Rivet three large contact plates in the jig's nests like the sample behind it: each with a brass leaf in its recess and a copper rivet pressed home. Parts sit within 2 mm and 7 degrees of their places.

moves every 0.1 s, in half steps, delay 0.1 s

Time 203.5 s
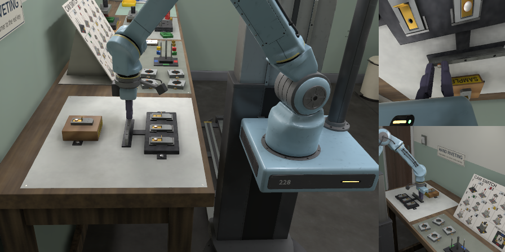C528 R463621481500600500510500400016e518512466

hold
R500500500
hold
hold
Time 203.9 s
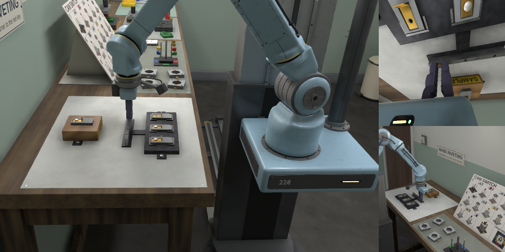C528 R463621481500600500510500400008e518512466

hold
R500498500
R501488498
R506478502
R529478511
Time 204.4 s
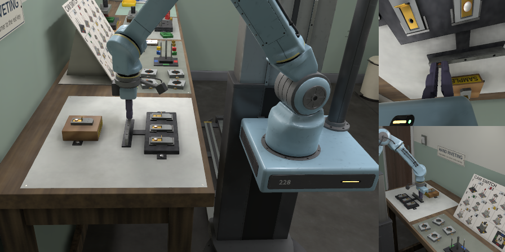C528 R463621481500600500510500400008e519512466

R552488519
R568494524500502500500
R571500526
R555508521
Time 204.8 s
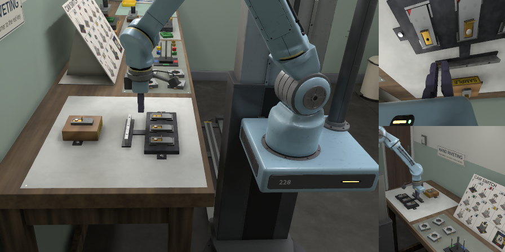C528 R473617485500600500509500400008e526507468

R535516512
R514516504
R503510502
R500504500
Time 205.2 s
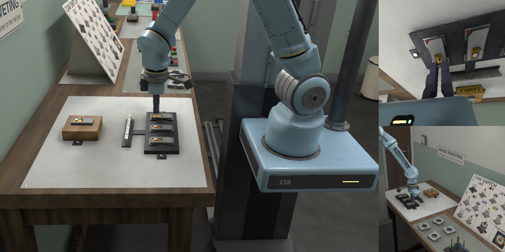C528 R481620488500600500509500400008e529505470

hold
hold
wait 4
R500502500
R500506500
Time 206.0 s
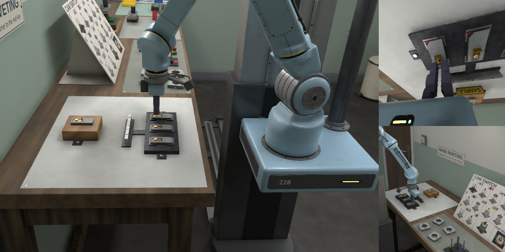C528 R481620488500600500509500400008e529505470

R502508501
R500510500
R500508500
R500506500
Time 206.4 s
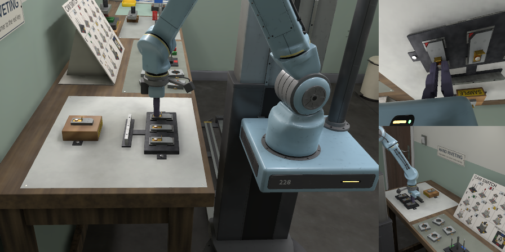C528 R481622488500600500509500400008e528506471

hold
R500502500
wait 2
R500500500500500500510
R500500500500500500508
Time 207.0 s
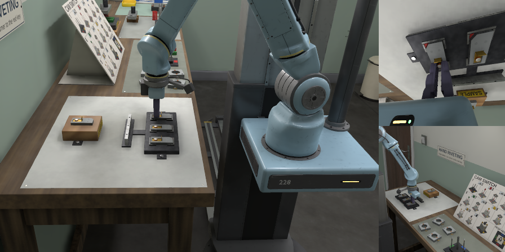C528 R481622488500600500509500400008e527506471

hold
hold
hold
R500492500
R500486500
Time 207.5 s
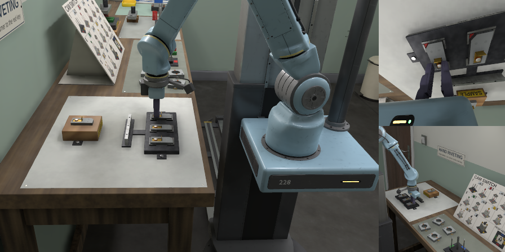C528 R481622488500600500509500400016e527506471

R499490509
R498498515
R499508513
R500514504
